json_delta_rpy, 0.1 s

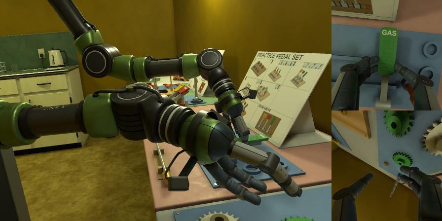R 613 -319 114, 75 -14 -64, -32 78 -54, 59, tips 0 -39 145, 12 38 146, -12 37 146. L 669 60 38, 27 5 -96, 17 -99 0, 29, tips 0 23 144, 12 -24 146, -12 -24 146. Base. Camera 492 -644 325, -5 97 -25, 100 3 -8

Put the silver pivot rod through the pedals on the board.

{"right": {"position": {"x": -3.8, "y": 4.9, "z": -0.5}, "rotation": {"roll": -0.7, "pitch": 0.7, "yaw": 1.2}}, "left": {"position": {"x": -0.5, "y": 0.9, "z": 5.9}, "rotation": {"roll": 0.0, "pitch": -0.3, "yaw": 0.0}, "grip": 0.11}}
